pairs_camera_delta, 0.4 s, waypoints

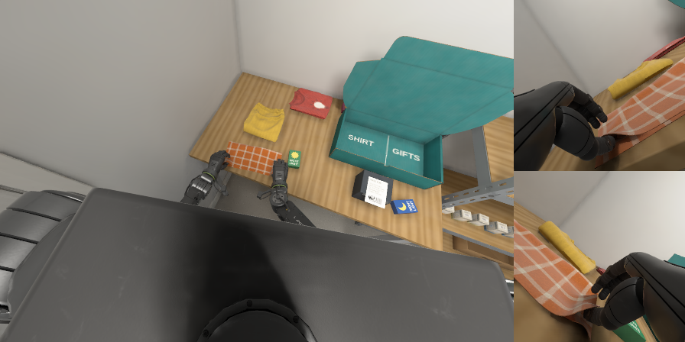R 87 -17 786, 5 -23 97, 6 -97 -23, 19, tips 12 24 105, 17 55 105, 3 55 105, -11 56 102, -23 58 91. L -138 -52 801, 29 -18 94, -17 96 24, 19, tips 13 -23 104, 17 -55 105, 3 -55 105, -10 -55 102, -23 -57 92. Base. Camera 1538, 0 -41 -91

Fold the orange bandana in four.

R: position x=-13 y=+47 z=-27 rotation rx=-6.4 ry=-1.0 rz=-0.1 grip=+1 thumb thumb_x=+0 thumb_y=-1 thumb_z=+0 index index_x=+0 index_y=+0 index_z=+0 middle middle_x=+0 middle_y=+0 middle_z=+0 ring ring_x=+0 ring_y=+0 ring_z=+0 little little_x=+0 little_y=+0 little_z=+0 | L: position x=-11 y=+35 z=-22 rotation rx=-5.7 ry=-3.9 rz=+0.0 grip=+1 thumb thumb_x=+0 thumb_y=+0 thumb_z=+0 index index_x=+0 index_y=+1 index_z=+0 middle middle_x=+0 middle_y=+0 middle_z=+0 ring ring_x=+0 ring_y=+0 ring_z=+0 little little_x=+0 little_y=-1 little_z=+0 | base forward=+0 left=+0 turn_left=+0.0
